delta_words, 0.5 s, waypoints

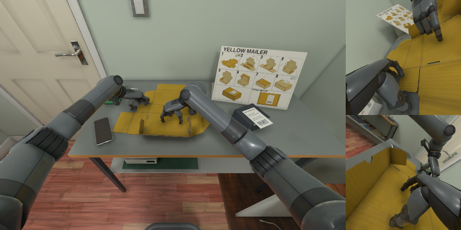R -10 537 470, -2 100 1, -98 -3 19, 51, tips 20 -3 123, 27 86 126, 6 44 74, -13 40 65. L -189 552 588, 11 99 8, -85 13 -51, 24, tips 18 -19 107, 26 -74 109, 6 -44 75, -13 -40 67. Base. Head 0 47. Camera 555, 0 73 69, 100 0 0

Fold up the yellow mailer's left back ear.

R left 3 down 22 near 2 tipnear 1 ccw 1 tipright 1 open 1t497503501i501508500m500500500r500500500 L down 4 away 2 tipaway 0 open 1t500500501i500500500m500500500r500500500 B500500500
